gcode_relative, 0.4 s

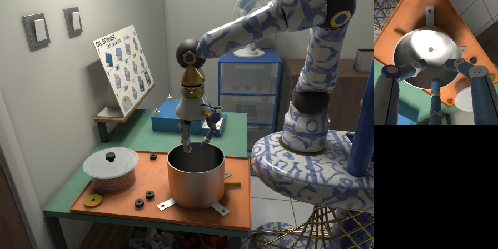R 398 222 182, 0 0 -100, 96 27 0, 37, tips 0 -26 147, 23 14 147, -23 13 147. Base. Camera 279 918 594, 17 -88 -44, -98 -18 -4

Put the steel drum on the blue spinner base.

G91 G1 X-0.2 Y-0.4 Z-0.1 A0.0 B0.0 C0.0 S36.9
M100 (base) 0.0 -28.2 0.1
